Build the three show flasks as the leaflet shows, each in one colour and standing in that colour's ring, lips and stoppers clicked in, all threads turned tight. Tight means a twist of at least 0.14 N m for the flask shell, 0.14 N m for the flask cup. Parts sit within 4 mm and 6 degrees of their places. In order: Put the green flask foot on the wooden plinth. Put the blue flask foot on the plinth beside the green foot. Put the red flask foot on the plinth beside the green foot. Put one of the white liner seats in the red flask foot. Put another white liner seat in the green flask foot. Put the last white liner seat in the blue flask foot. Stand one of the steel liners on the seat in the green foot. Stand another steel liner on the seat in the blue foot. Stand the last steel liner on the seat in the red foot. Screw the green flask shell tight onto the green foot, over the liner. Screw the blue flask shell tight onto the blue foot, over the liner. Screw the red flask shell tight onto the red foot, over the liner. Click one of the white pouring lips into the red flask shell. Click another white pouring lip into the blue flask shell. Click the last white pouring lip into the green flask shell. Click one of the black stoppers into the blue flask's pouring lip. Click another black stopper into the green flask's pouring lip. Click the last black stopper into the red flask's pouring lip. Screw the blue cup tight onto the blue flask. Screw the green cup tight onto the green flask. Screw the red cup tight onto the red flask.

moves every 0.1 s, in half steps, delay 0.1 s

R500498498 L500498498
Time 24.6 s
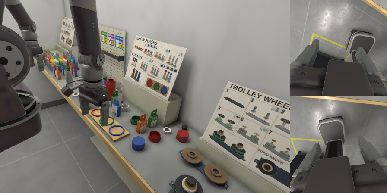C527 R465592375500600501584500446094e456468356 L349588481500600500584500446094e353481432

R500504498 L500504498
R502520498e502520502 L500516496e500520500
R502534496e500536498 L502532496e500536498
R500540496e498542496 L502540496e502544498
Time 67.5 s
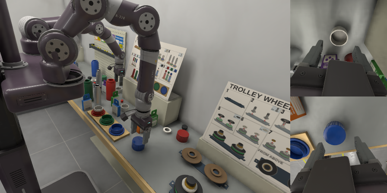C527 R510631396500600500566500425077e501504393 L463631547499600499556500417075e429525508

Re504502502 Le483552477
hold
hold
hold
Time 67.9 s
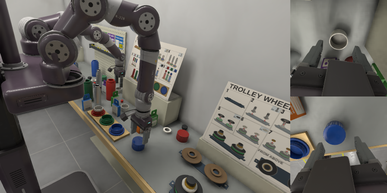C527 R510631396500600500566500425077e501504393 L463632548500600500556500417075e427533506

hold
hold
L496500498
L496500498
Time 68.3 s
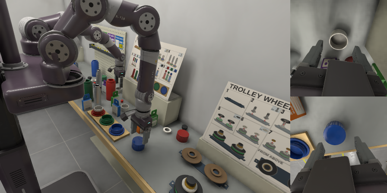C527 R510631396500600500566500425077e501504393 L463633548500600500556500417075e427534506

hold
hold
L498518498
L498536498
L498542500
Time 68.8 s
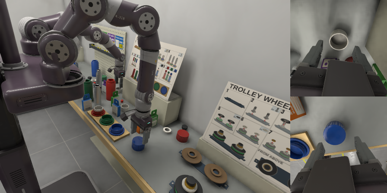C527 R510631396500600500566500425077e501504393 L463634548500600500556500417075e427535506

L498536500
L498520498
hold
hold
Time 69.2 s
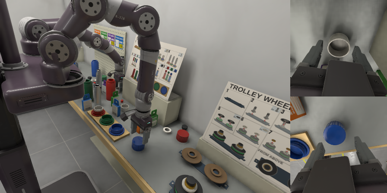C527 R510631396500600500566500425077e501504393 L463642548500600500556500417075e426543505

hold
hold
L500498500
hold
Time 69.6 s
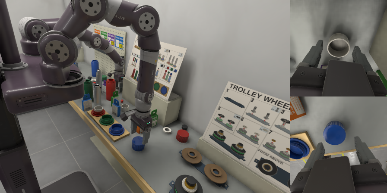C527 R510631396500600500566500425077e501504393 L463642548500600500556500417075e426543505

hold
hold
L498496498500500500474
hold
hold
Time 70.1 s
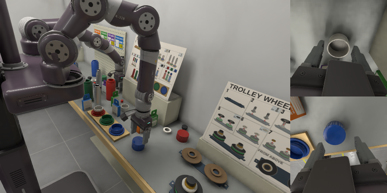C527 R510631396500600500566500425077e501504393 L463642548500600500556500417054e427543505

hold
L498484500500500500495
L498456500
L496426498
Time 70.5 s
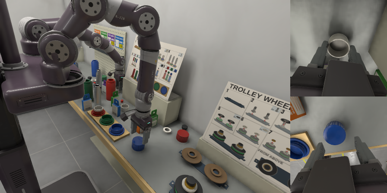C527 R510631396500600500566500425077e501504393 L463640548500600500556500417053e427542505

L490408495
L479402489
L463408484
L447418475
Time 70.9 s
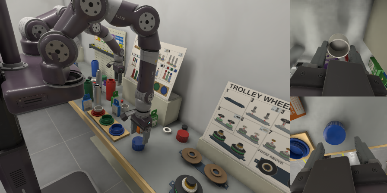C527 R510631396500600500566500425077e501504393 L461622547501600501556500417053e426523505

L432428468
L422436458498498502500
L415444451
L415448441498498502500
